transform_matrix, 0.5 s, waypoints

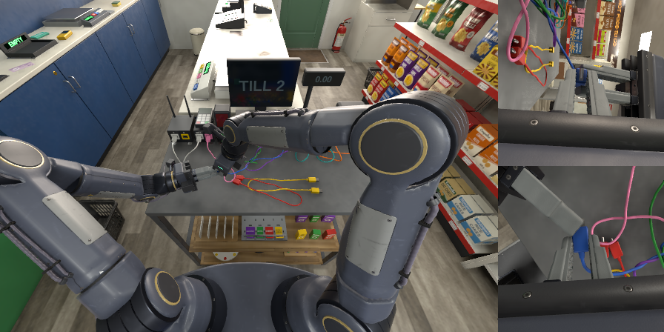R 437 85 990, 16 30 -94, 89 -45 0, 17. L 442 115 981, 30 -95 0, 0 0 100, 12. Base. Head 0 52. Camera 48 1 1506, 62 0 -79, 0 -100 0
right matrix: 0.418 0.895 0.156 0.437 0.842 -0.446 0.304 0.085 0.341 0.004 -0.940 0.990; gripper: 0.017
left matrix: 0.954 0.004 0.301 0.442 0.301 0.001 -0.954 0.115 -0.004 1.000 0.000 0.981; gripper: 0.012
base: 0.000 0.000 0.000
head: -0.002 0.902

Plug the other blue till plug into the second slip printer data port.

right matrix: 0.426 0.890 0.159 0.439 0.838 -0.455 0.301 0.085 0.341 0.004 -0.940 0.990; gripper: 0.000
left matrix: 0.954 0.003 0.299 0.440 0.299 0.003 -0.954 0.121 -0.004 1.000 0.001 0.981; gripper: 0.024
head: -0.003 0.899
